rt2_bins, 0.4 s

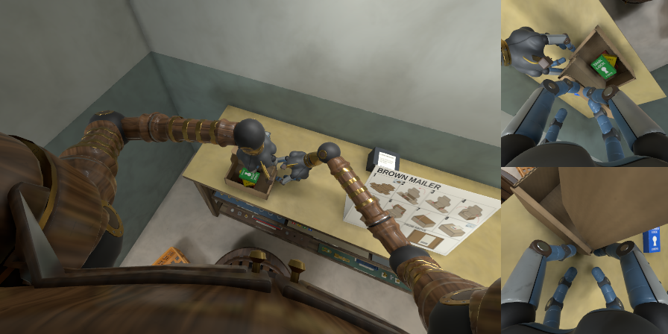R 579 -30 45, 4 53 -85, 98 -19 -7, 50, tips 0 -35 179, 35 0 179, 0 35 178, -35 0 179. L 507 69 242, 33 -7 -94, -93 18 -34, 59, tips 0 9 178, 24 -2 179, 0 -70 179, -25 -1 179. Base. Camera 100 14 916, 48 11 -87, 22 -98 0

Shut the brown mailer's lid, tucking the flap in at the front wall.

0 128 128 128 128 128 128 188 128 128 128 128 128 128 128 128 128 128 128 128 120 129 106 125 107 130 162 128 137 132 129 130 127 128 128 128 129 128 128 128 128 128
